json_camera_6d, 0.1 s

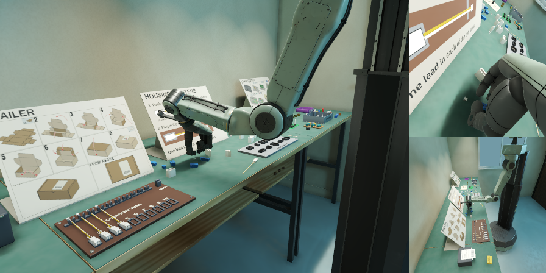R -30 74 1077, 1 97 26, 67 -20 71, 2, tips 22 41 129, 24 72 131, 8 52 89, -13 48 80. Base. Camera 1157, -2 -96 -26
{"arm": {"position": [-0.030, 0.074, 1.077], "rotation": [-0.742, -0.167, 0.649, 0.670, -0.202, 0.714], "gripper": 0.002, "thumb": [0.022, 0.041, 0.129], "index": [0.024, 0.072, 0.131], "middle": [0.008, 0.052, 0.089], "ring": [-0.013, 0.048, 0.080]}, "base": [0.000, 0.000, 0.000]}

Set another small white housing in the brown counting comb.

{"arm": {"position": [-0.039, 0.087, 1.092], "rotation": [-0.742, -0.168, 0.649, 0.670, -0.202, 0.714], "gripper": 0.002, "thumb": [0.022, 0.041, 0.129], "index": [0.024, 0.072, 0.131], "middle": [0.007, 0.052, 0.089], "ring": [-0.013, 0.049, 0.079]}, "base": [0.000, 0.000, 0.000]}
